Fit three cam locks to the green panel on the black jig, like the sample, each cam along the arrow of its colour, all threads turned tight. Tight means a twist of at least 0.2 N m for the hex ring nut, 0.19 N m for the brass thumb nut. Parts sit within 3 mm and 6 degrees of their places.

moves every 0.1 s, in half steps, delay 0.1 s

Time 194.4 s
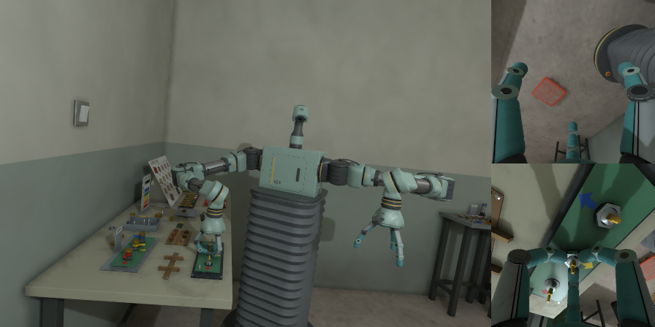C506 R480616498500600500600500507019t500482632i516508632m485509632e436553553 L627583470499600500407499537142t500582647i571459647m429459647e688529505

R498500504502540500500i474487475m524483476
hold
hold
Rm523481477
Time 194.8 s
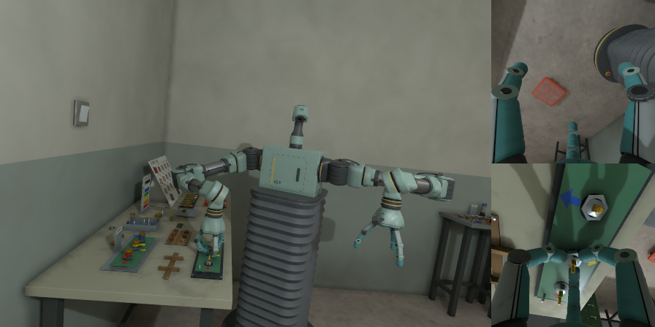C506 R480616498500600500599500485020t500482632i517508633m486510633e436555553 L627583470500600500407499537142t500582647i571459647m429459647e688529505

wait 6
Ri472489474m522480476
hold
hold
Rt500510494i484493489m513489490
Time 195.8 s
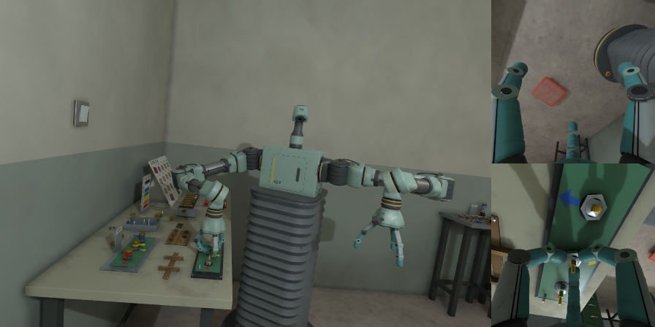C506 R480616498500600500599500484020t500482632i517508633m486510633e436555553 L627583470500600500407499537142t500582647i571459647m429459647e688529505

Rt500499500i500499500m501500500
Rt500498500i501501500m499501500
R498500504500502500500t500497500i503502500m498501500
Rt500496500i504502500m497502500
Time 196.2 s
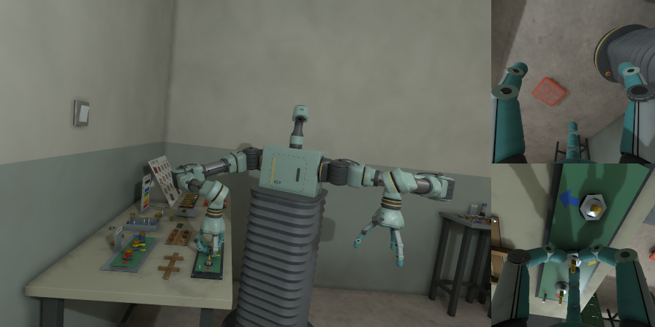C506 R480616498500600500599500483021t500481632i517508633m486511633e436555554 L627583470500600500407499537142t500582647i571459647m429459647e688529505

Rt500494500i506504500m493503500
Ri504503500m492502500
Ri502503500m494501500
Rm498500500
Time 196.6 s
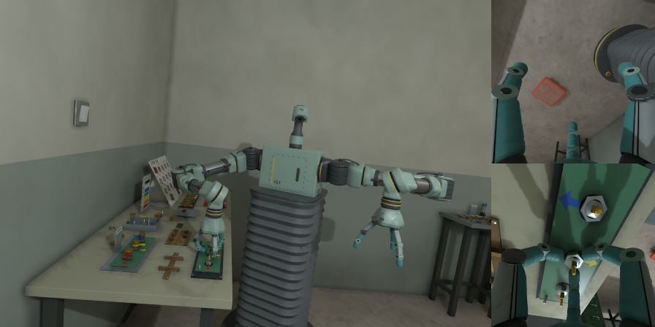C506 R480616498500600500598500483033t500475633i522511633m480513633e436555554 L626583470500600500407500537142t500582647i571459647m429459647e688529505

hold
R500488502t500501500
R500470502t500501500
R498442504500494500500
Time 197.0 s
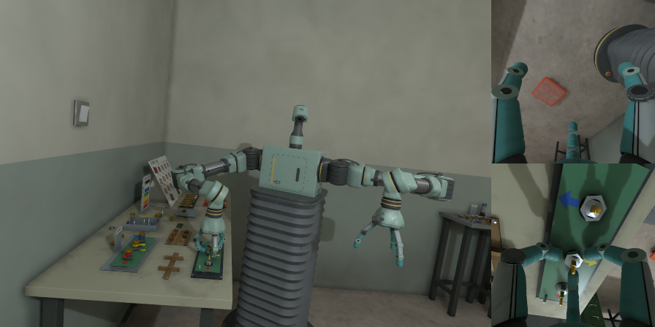C506 R480615498500600500599500483036t500474632i522513633m477513633e436555554 L627583470500600500407499537142t500582647i571459647m429459647e688529505

R493416505500482500500
R468412513500458502500
R429432526500428502500
R393462539502404504500
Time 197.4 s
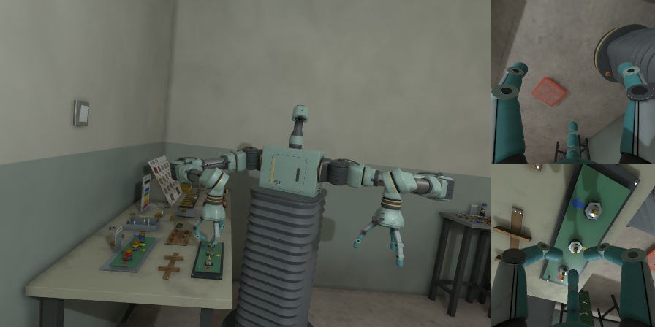C506 R477602499499600500600501498035t500475632i522513633m477513633e434547553 L627583470499600500407499537142t500582647i571459647m429459647e688529505

R372484546502392504500
R368494548504388504500
R366498548504388504500
R368498548505386507500
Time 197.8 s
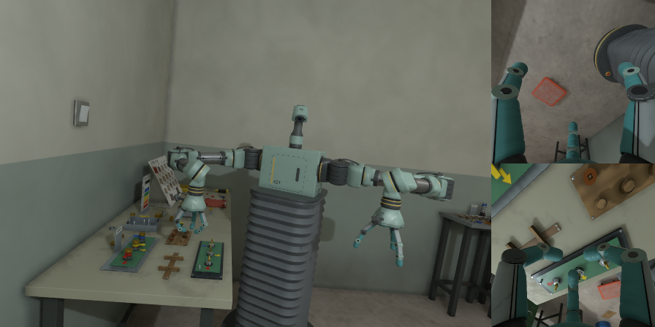C506 R455599507497600500581503559035t500475632i522513633m477513633e426536568 L626583470500600500407500537142t500582647i571459647m429459647e688529505

R368498548505386507500
R368498548505386507500
R366498546508386505500
R366498546508386505500
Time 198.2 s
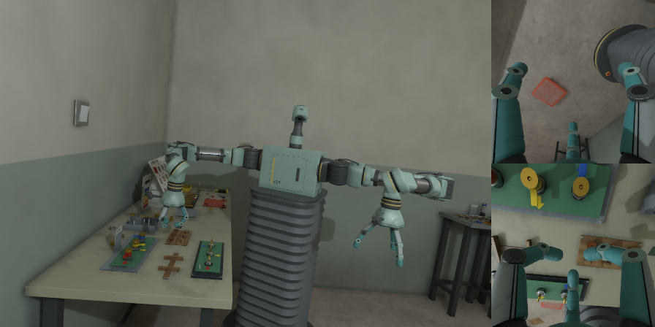C506 R432599516493600499524502597035t500475632i522513633m477513633e421530583 L627583470500600500407499537142t500582647i571459647m429459647e688529505

R366496546509386507500
R368498548509386507500
R368496548511386507500
R370498548511388507500
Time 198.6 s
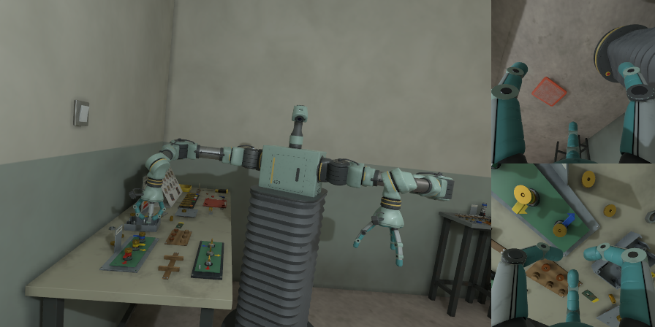C506 R408599524490600499456496590035t500475632i522513633m477513633e420527593 L626583470500600500407500537142t500582647i571459647m429459647e688529505

R372498544511390507500
R374498545511390505500
R375500543513392505500
R389510540513400507500
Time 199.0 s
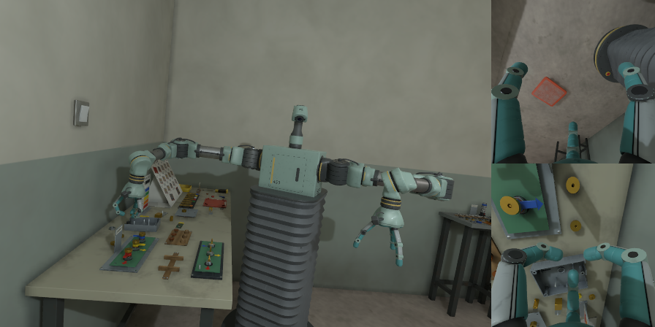C506 R385599532488599499410489543035t500475632i522513633m477513633e420526597 L626583470500600500407500537142t500582647i571459647m429459647e688529505

R414530531511416507500
R445544520510440505500
R473544511506464503500
R493532505502482502500
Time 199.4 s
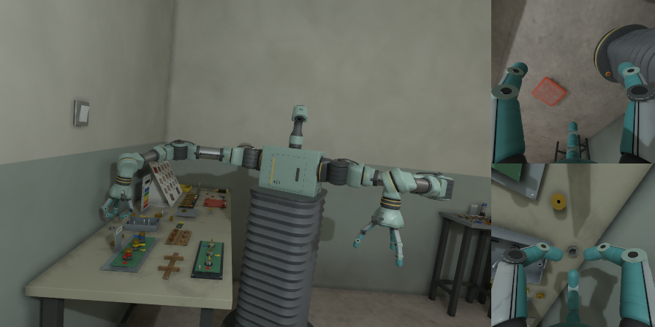C506 R370605538485599499401485496035t500475632i522513633m477513633e420529593 L626583470500600500407500537142t500582647i571459647m429459647e688529505

R502516502
hold
hold
hold
hold
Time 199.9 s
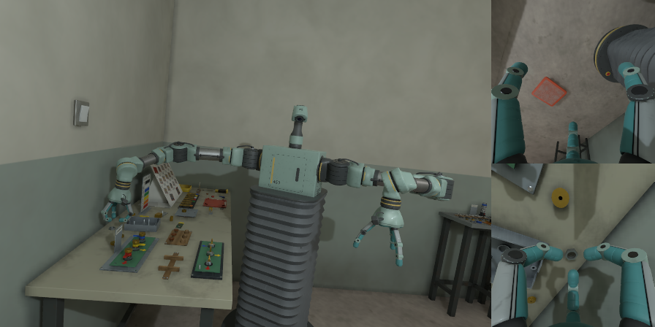C506 R369608538484599499402484491035t500475632i522513633m477513633e420531593 L626583470500600500407500537142t500582647i571459647m429459647e688529505

hold
R502496500
R504496500
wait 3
Rt500516502i492495503m508495503
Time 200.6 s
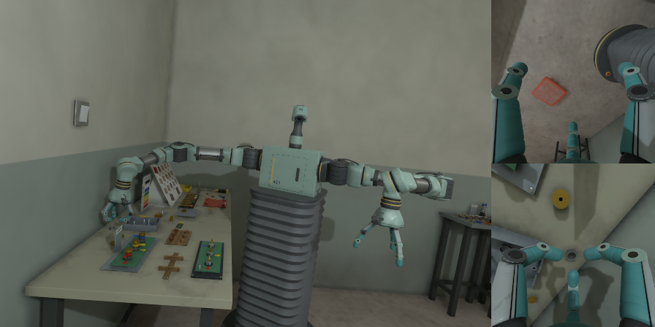C506 R370608538484599499402484491035t500475632i522513633m477513633e420531593 L626583470500600500407500537142t500582647i571459647m429459647e688529505

Rt500514504
Rt500517500i492495503m508495503
Rt500519495i491495502m506497503
Rt500520492i491495502m503498504
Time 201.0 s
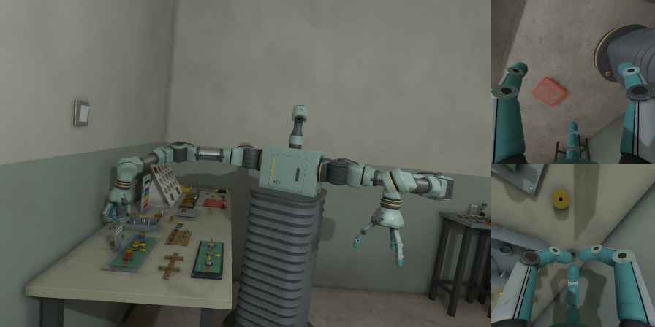C506 R370608538484599499402484491012t500492635i515508636m485509637e420531593 L626583470500600500407500537142t500582647i571459647m429459647e688529505

Rt500518492i491495500m500500504
Rt500511496i489494497m497502505
Ri487493495m496503505
Rt500501502i487493494m495503505
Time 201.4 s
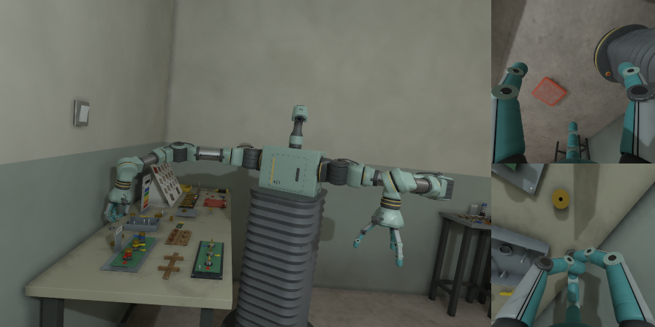C506 R370608538484599499402484491009t500513627i506503638m484510643e420531593 L626583470500600500407500537142t500582647i571459647m429459647e688529505

Ri487493492
Ri487493492
Rt500499502
Rt500499501
R502500502t500500499
